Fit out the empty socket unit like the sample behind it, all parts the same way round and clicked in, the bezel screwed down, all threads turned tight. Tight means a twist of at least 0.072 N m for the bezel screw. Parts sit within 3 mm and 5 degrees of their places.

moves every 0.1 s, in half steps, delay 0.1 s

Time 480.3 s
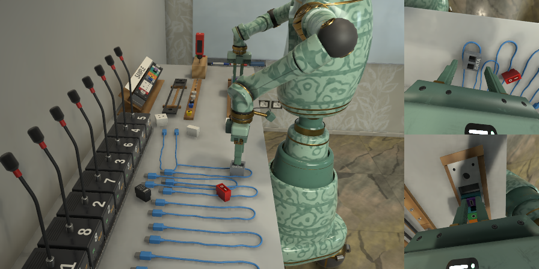C528 R544656684498600500600502491019e592595739 L528657501500600500479500402063e578556475

R502506499 L498498501
R502504499
hold
hold
R500504500500500500514 L500512500
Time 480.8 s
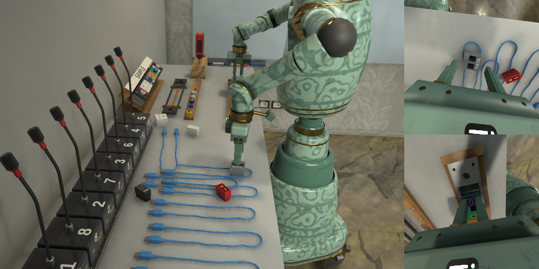C528 R544656684499600500600501491019e591595739 L528656501500600500479500402063e578556475

L500524500
L500530500
R500496500 L500528500
R500480500 L500522500
R496460498 L501514502
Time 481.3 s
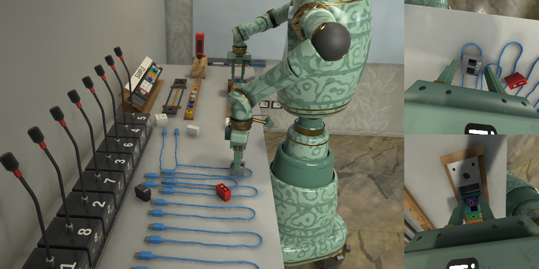C528 R544656684499600500600501491033e591595739 L527663501500600500479500402063e575558476

R478440495500498500500 L502506499
R454426489499494498500 L500502500500500500460
R423430483499490498500 L500502500500500500460
R404444479500490500500 L500500500500500500460
R393458475500490500500 L500500500500500500490
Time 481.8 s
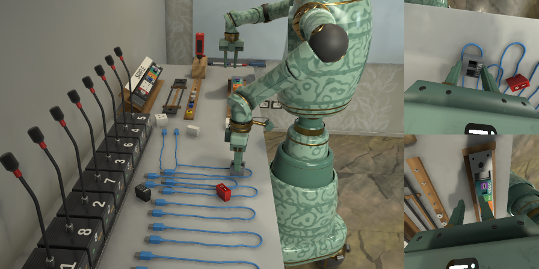C528 R531639681499600499600501496033e581588737 L527664501500600500479500402044e574559476

R387470474500490500500 L500500500500500500490
R387482474501490502500 L500500500500500500490
R391490476501490502500 L500498500
R404500479501492502500e442510434 L495482507
R423506483500494503500 L489466517500504500500
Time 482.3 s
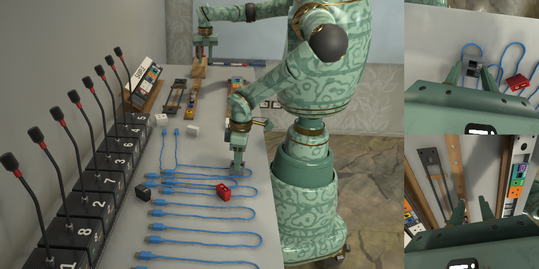C528 R501633675500600500600500506033e559585722 L527664501500600500478500402044e574559476

R447512490500496503500 L483460543500528500500
R466512494 L483462567500556500500
R485510497 L487468581500574500500
R496504501 L491474589500580500500
L495480590500584500500
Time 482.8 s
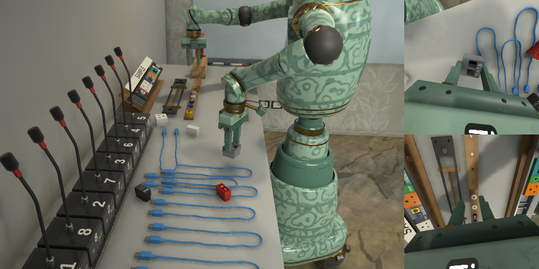C528 R491635672500600499600500508033e552587711 L523654517500600500439500421044e571560476

L499484592500584500500
R500500500 L502486592500584500500
L503486591500584500500
L503488591502584499500e433540532
L503490591500584500500e430540538
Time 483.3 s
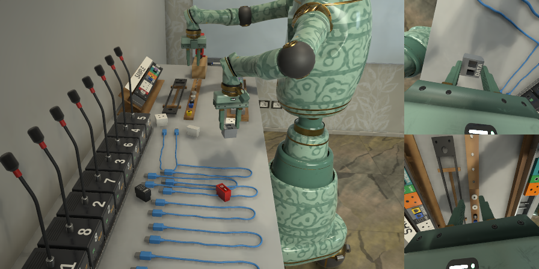C528 R490635672499600500600501508033e552587711 L523650542500600499401500490044e557571480

L505490593500582500500
L507492593500582500500
L509492592500584500500
L509494592502584499500
L509494592502582499500
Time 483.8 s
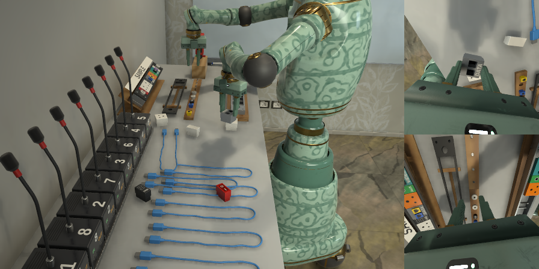C528 R490635672499600500600501508033e552587711 L524648567500600499424500565044e537583494

L510494590500582500500
L512496592501584502500
L512496592501584502500
L512496592500584500500
L513496591502584499500
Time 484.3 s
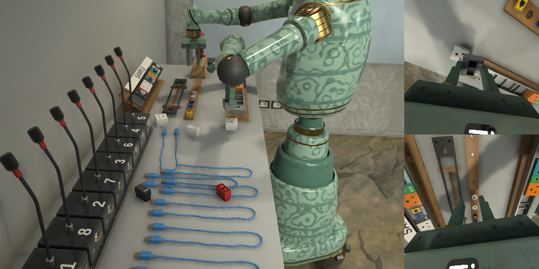C528 R490635672499600500600501508033e552587711 L527647593499600499493501600044e521591518

L513498591502584499500
L515498589501584502500
L516498591501582502500
L519498591503582500500e500524594
L519500591502584499500e509528592
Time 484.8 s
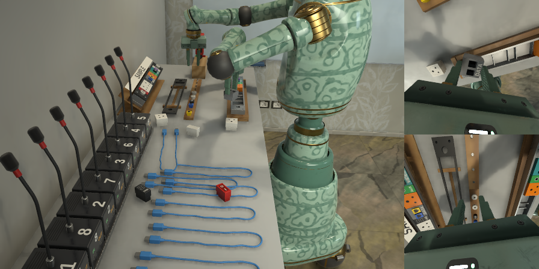C528 R490635672499600500600501508033e552587711 L531646618499600499567501574044e514595545

L519502588500584500500e516526591
L522504589501584502500
L525504586503580500500
L526506580503564500500
L525508570501544502500
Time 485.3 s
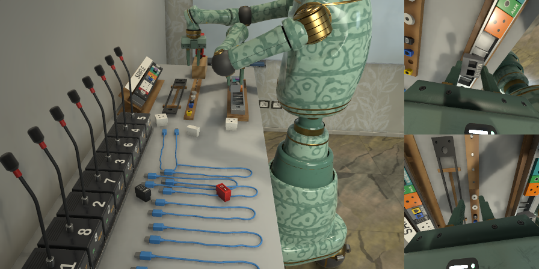C528 R490635672499600500600501508033e552587711 L537647642500600499600500506044e519601570

L524508553501522502500
L518506537
L510504518502500499500
hold
hold
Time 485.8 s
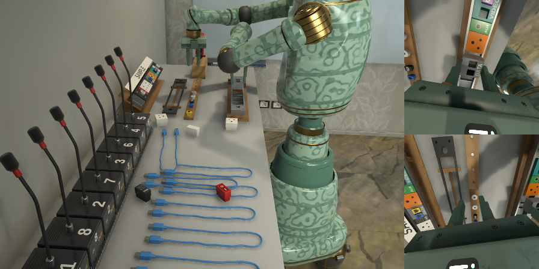C528 R490635672499600500600501508033e552587711 L542649653500600500600500491044e524603583

hold
hold
L502508499
L504516499497502500500
L504520499e514518501
L501520502500500500500
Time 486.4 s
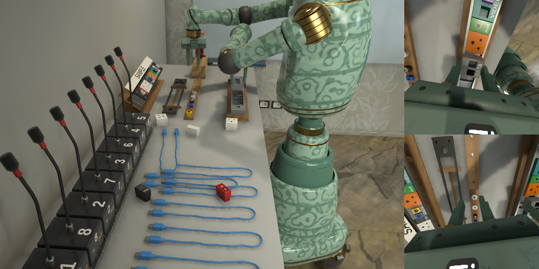C528 R490635672499600500600501508033e552587711 L542651653500600499600500491044e525604583

L500516500
L500512500
L500510500
L501512502
L501518502
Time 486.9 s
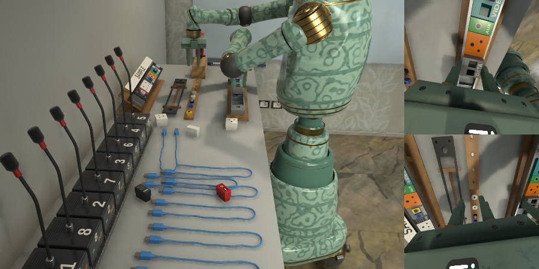C528 R490635672499600500600501508033e552587711 L542655653500600499600500491044e527607582

L502526499
L502532499
L502534499
L502532499
hold
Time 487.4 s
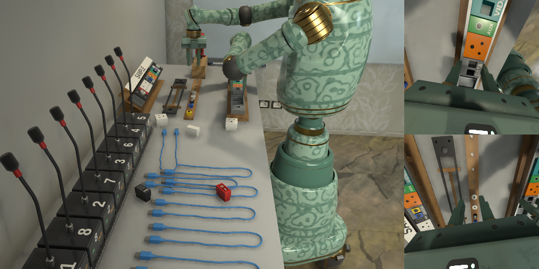C528 R491635672499600500600501508033e552587711 L542659653499600499600501491044e529610582

L502516499
L502506499
L502504499
hold
hold
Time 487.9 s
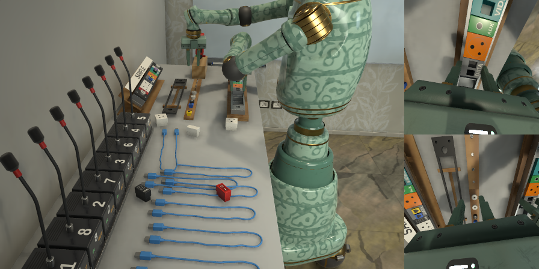C528 R490635672499600499600501508033e552587711 L542659653499600500600501491044e529610582

hold
R500498497 L502504499499500498514
R500498494
R501496489
R500494482 L500496500
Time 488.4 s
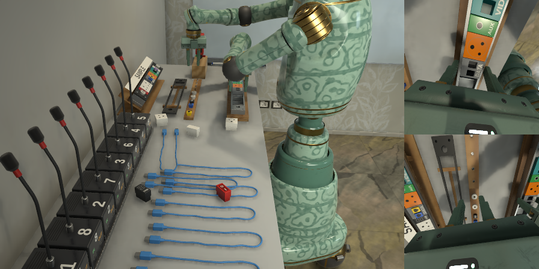C528 R490635671499600499600501508033e551587711 L542660653500600499600500491058e529610582

R498492473 L499480496
R498492463 L497462484500498500505
R496494439 L489460449500484500500
R494498411 L480468410500470500500
R491508390 L473478384500456500500e459486391
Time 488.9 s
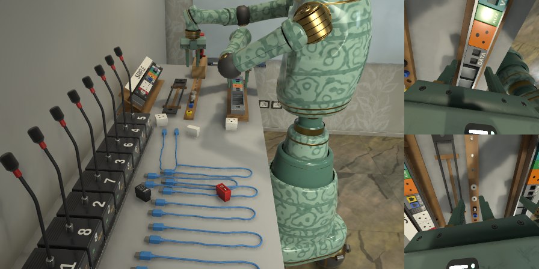C528 R490633660499600499600501508033e548586705 L540653646499600499600501499063e525606578

R489518378 L470484374499446498500e468486378
R491532380 L470488374499442498500e479480372
R493544389 L470490374499442498500e492476369
R494550409 L472492373497442500500e505476366
R495552429 L472494373497440500500e519474367
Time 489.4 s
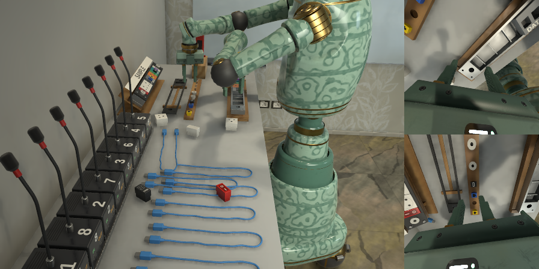C528 R487642629500600500600500508033e540588680 L532649612500600500588500547063e517602545

R496542454 L470494374499440498500e533472365
R499530474 L470496374499442498500
R499516490 L470496371497442500500
L470496371498442501500
R501500502 L470498374498442501500
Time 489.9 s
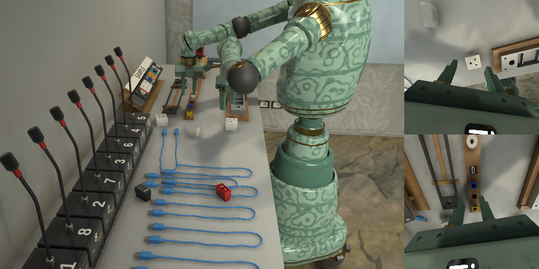C528 R486650620500600500600500508033e541592667 L522647574500600500545500589063e532590502

L471498375499442498500
L470498374499442498500
L468498375498442501500
L468500375498442501500
L471500375498444501500
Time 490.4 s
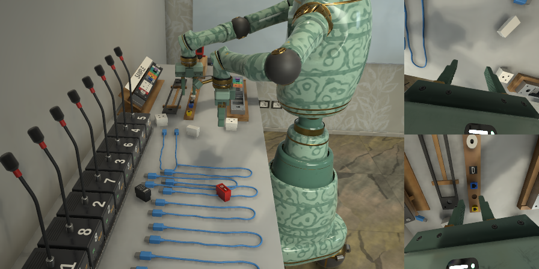C528 R486650620499600499600501508033e541592668 L515647543501600500496500600063e550577484

L468500375498444501500
L468502375499444498500
L471502375499442498500
L471502375498442501500
L470504377498444501500
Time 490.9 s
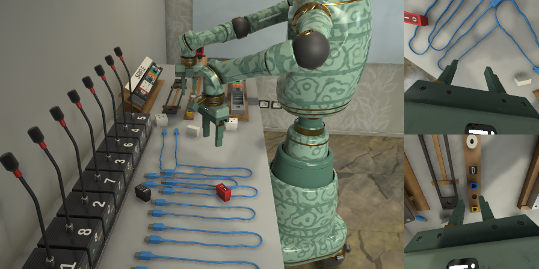C528 R486650620499600499600501508033e541592668 L506648509501600500445501583063e564564478

L470506379500446500500
L474508394500460500500
L478508411498476501500
L486508436497488500500
L491506458
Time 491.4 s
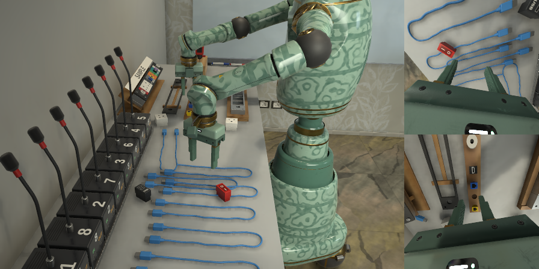C528 R486650620499600499600501508033e541592668 L499650480501600501418500557063e565563477

L495502481
L499500496
hold
hold
hold
